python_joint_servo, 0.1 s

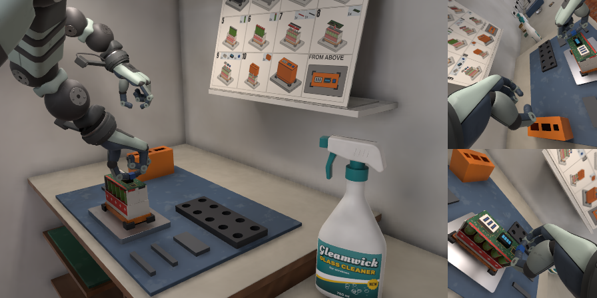R joints 138 1 63 117 62 5 22, 450 9 113, 5 0 -100, 100 2 5, 2, tips 15 28 90, 16 49 91, 5 37 54, -8 35 47. L joints 141 40 39 83 34 -45 -82, 561 232 210, 0 -1 -100, -59 81 0, 12, tips 14 -22 90, 14 -57 91, 6 -37 62, -8 -34 56. Torso joints 710. Base. Camera 192 -672 378, 55 79 -28, 81 -58 -2
right.servo_j([2.401, 0.025, 1.105, 2.050, 1.087, 0.089, 0.390])
right.gripper.move(0.002)
right.move_thumb(0.015, 0.028, 0.090)
right.move_index(0.016, 0.049, 0.091)
right.move_middle(0.005, 0.037, 0.054)
right.move_ring(-0.008, 0.035, 0.047)
left.servo_j([2.468, 0.690, 0.689, 1.443, 0.591, -0.778, -1.429])
left.gripper.move(0.012)
left.move_thumb(0.014, -0.022, 0.090)
left.move_index(0.014, -0.057, 0.091)
left.move_middle(0.006, -0.037, 0.062)
left.move_ring(-0.008, -0.034, 0.056)
torso.move(0.710)
base.move(0.000, 0.000, 0.000)

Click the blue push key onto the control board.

right.servo_j([2.393, 0.015, 1.103, 2.053, 1.086, 0.097, 0.401])
right.gripper.move(0.000)
right.move_thumb(0.016, 0.033, 0.088)
right.move_index(0.017, 0.044, 0.089)
left.servo_j([2.469, 0.691, 0.689, 1.445, 0.592, -0.776, -1.429])
left.move_thumb(0.014, -0.021, 0.091)
left.move_ring(-0.008, -0.033, 0.056)
